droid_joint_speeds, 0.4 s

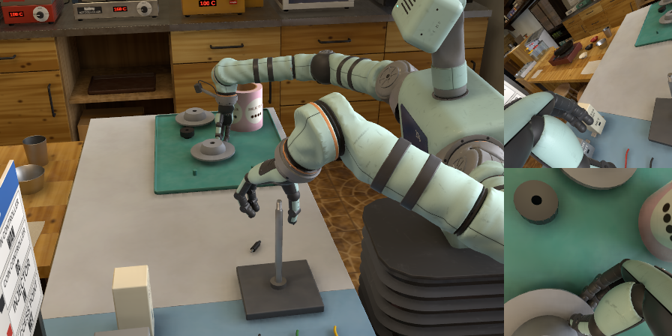R joints 51 78 -41 61 123 -100 133, 530 -525 24, 23 65 -72, -25 -68 -69, 10, tips 13 27 104, 18 50 105, 4 50 105. L joints 40 102 -1 107 146 -88 30, 439 332 303, -9 -15 -98, -86 50 1, 50, tips 13 -8 105, 18 -71 105, 4 -70 105. Torso joints 192. Base. Camera 501 1094 776, -4 -89 -46, -100 5 -1

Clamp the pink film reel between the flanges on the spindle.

[0.00, 0.00, 0.00, -0.01, 0.00, 0.00, 0.00, 1.00, 0.005, 0.035, -0.014, -0.001, -0.021, -0.009, 0.000, -0.009, -0.004, 0.00, 0.00, 0.00, 0.00, 0.00, 0.00, 0.00, 0.38, 0.000, 0.000, 0.000, 0.000, 0.000, 0.000, 0.000, 0.000, 0.000, 0.000, 0.000, 0.000, 0.000]
